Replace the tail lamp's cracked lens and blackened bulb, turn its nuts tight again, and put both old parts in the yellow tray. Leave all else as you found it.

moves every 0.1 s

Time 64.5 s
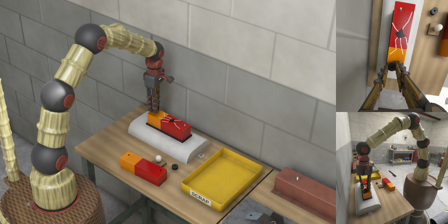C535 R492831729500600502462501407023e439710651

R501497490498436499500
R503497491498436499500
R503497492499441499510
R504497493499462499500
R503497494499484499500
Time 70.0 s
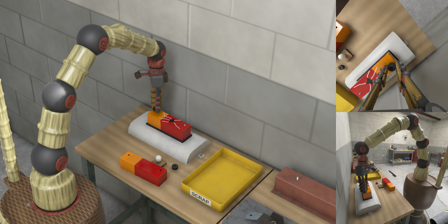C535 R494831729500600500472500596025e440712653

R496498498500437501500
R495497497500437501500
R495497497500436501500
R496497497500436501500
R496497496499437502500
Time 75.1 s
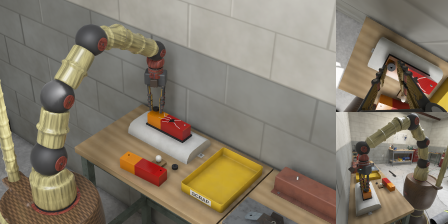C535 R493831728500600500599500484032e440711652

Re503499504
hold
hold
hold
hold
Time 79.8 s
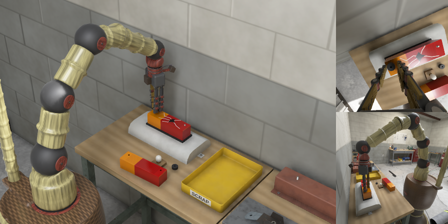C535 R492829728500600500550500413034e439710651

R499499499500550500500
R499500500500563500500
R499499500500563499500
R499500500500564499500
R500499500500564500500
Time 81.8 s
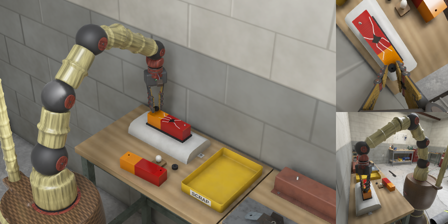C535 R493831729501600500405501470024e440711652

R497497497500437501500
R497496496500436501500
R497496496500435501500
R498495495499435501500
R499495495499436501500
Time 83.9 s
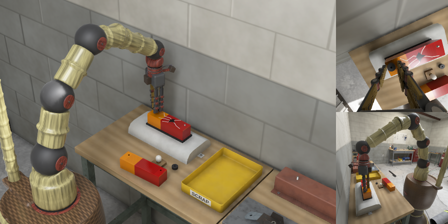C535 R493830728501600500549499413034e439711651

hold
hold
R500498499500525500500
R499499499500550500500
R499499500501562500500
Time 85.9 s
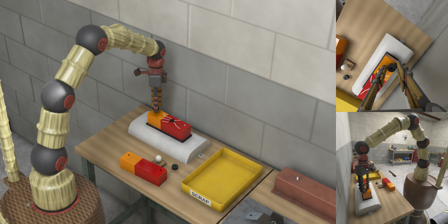C535 R493830729500600500504500600034e440712652

R500499497500563500500
R500499497500563500500
R500499497500564500500
R500498498500564499500
R499498498500563499500
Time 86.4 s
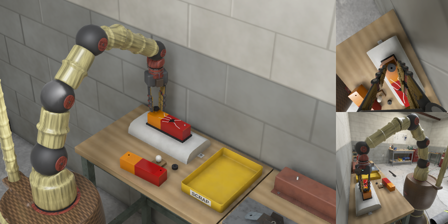C535 R493831728500600500596500529034e440712652

R498498498500559500466
R499499498500539500500
R500499498500516500500
hold
hold
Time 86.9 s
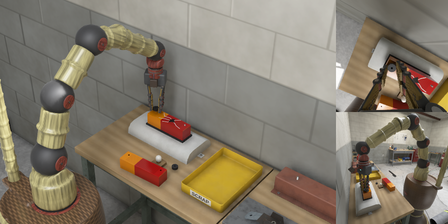C535 R493831728500600500599500484025e440711652

hold
hold
hold
hold
hold
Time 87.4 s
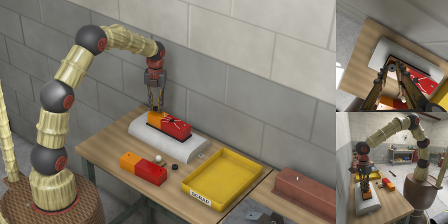C535 R493831728500600500599500484024e440711652

hold
hold
R501498498500475500500
R502497499500450500500
R502497499500437500500
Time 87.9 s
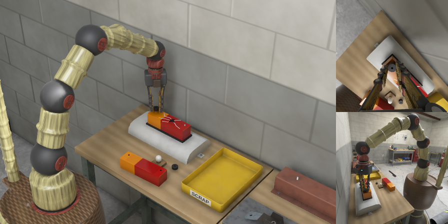C535 R493831728500600500596500527024e440712652

R501497500501436500500
R501497500501435500500
R500497500500435501500
R500497500500436501500
R499496500500437501500
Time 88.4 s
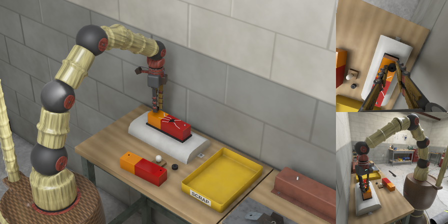C535 R493831728500600500517500599024e440712652

R499496500501437501500
R498496500501436501500
R498496500500436501500
R498496499500436500500
R497496499500437501500
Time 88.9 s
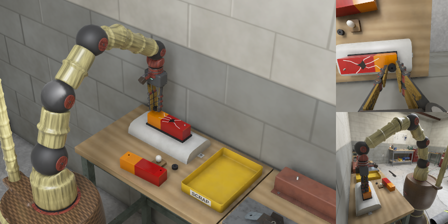C535 R493831729500600500425500566024e440712652

R497495498500437501500
R497495498500436501500
R497495498500436501500
R497495497500436501500
R497495497500436501500
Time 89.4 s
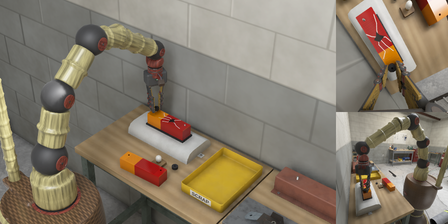C535 R493831729501600500413501451024e439711652

R498495496500437501500
R498494496500437501500
R499494496500436501500
R499494496499436500500
R500494496499437500500
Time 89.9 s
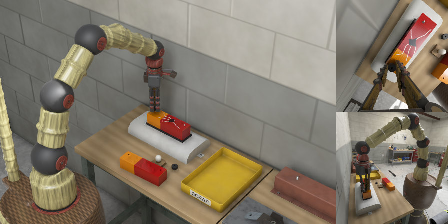C535 R492831729501600500506500400024e439711651

R500494496500441500500
R500494496500461500500
hold
hold
R500494497499500500500
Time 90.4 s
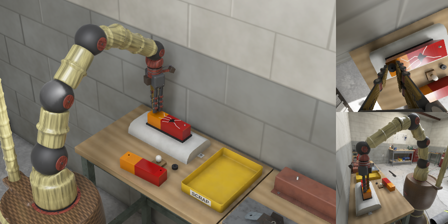C535 R492831728501600501550500413024e439711651

hold
Re504498506
hold
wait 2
R500494497500501500510
hold
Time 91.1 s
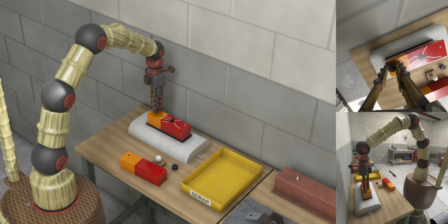C535 R492831728501600500550500413024e439710651

hold
hold
hold
hold
hold
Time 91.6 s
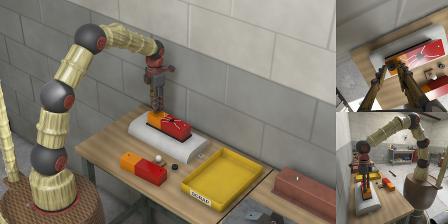C535 R492829728501600500549500413034e439710651

hold
hold
R500498498500525500500
R500498499500550500500
R499499499500562500500
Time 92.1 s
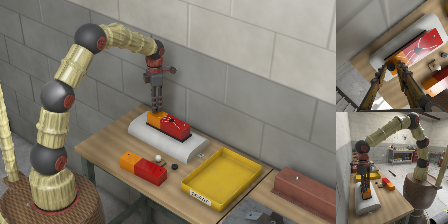C535 R492829728500600500529500404034e439711652

R499499499500563500500
R499499499500564500500
R500498500500564499500
R500499500500563499500
R500499500500563500500
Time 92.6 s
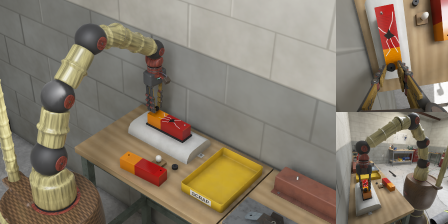C535 R492830729501600500420500441034e439711652

R501499499500564500500
R501499499500564500500
R501499499500563500500
R500499499500563500500
R501498498500564500500
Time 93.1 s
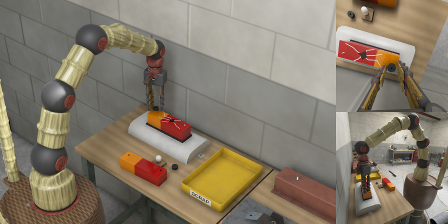C535 R493830729500600500411500547034e440711652

R501499498500564500500
R501499498500564500500
R500499498500563500500
R500498498500563500500
R500498498500563500500
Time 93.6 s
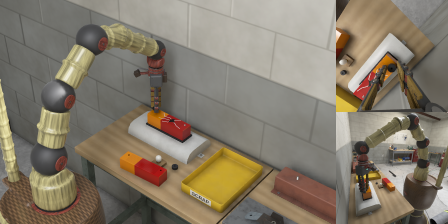C535 R493830729499600500504500600034e440711652

R501499497500564499500
R500499497500564499500
R499499497500564500500
R499498498500563500500
R500499498500563500500
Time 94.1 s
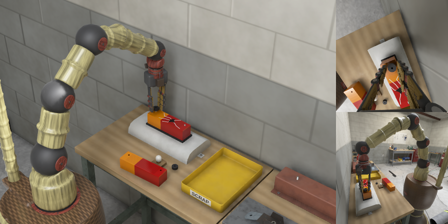C535 R493831728500600500592500539034e440711652

R499499498500559500466
R499499498500539500500
hold
hold
R500498499500500500500
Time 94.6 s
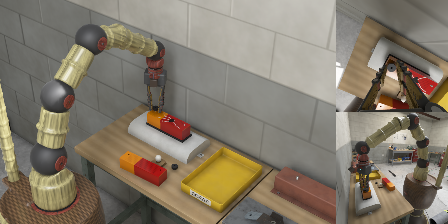C535 R493831728500600500599500484027e440711652

hold
hold
hold
hold
hold
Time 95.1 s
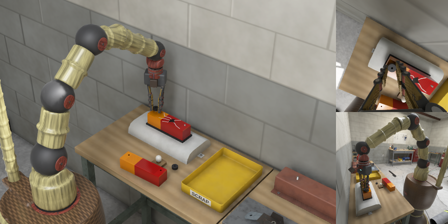C535 R493831728500600500599500484024e440711652

hold
hold
R501497499500475500500
R501497499501450500500
R501497499501437500500
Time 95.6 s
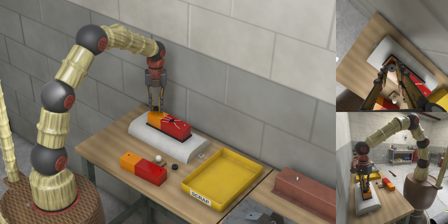C535 R493831728500600500599500517023e440711652

R501497500501436500500
R500497500501437500500
R500497500501437500500
R499498500500436500500
R499498500500436501500
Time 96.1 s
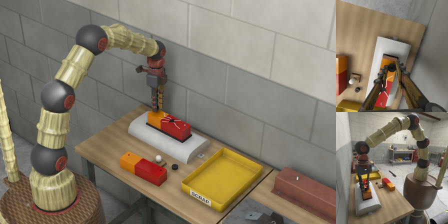C535 R493830728500600500538500592023e440711652

R499498499500437501500
R500497499500437500500
R499498499500436500500
R499498499500436500500
R499498499500437501500
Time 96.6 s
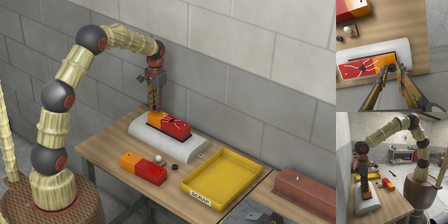C535 R493830729500600499425500566023e440712652

R499498498501437501500
R499498498501436500500
R499498498501436500500
R499497498500436500500
R500497498500437500500
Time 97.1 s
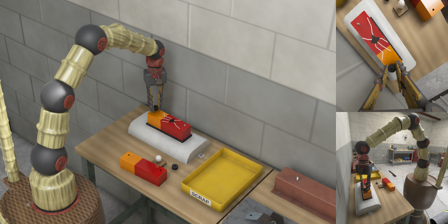C535 R492830729500600500408500461023e440711652

R500497498500437500500
R500498498500436500500
R500498497500436500500
R500498498501437501500
R500497498501437501500
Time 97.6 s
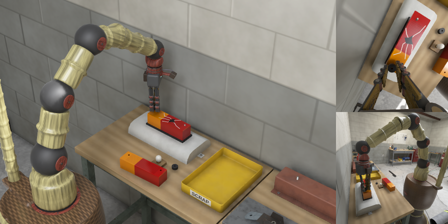C535 R492830728500600500495500400023e439711652

R500498498500440500500
R500498498500461500500
R500498498500484500500
hold
hold
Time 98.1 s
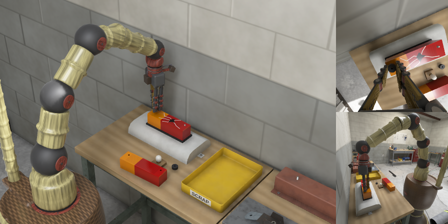C535 R492829728500600500550500413023e439711651

R500498499500500500510
hold
hold
R500499498
hold
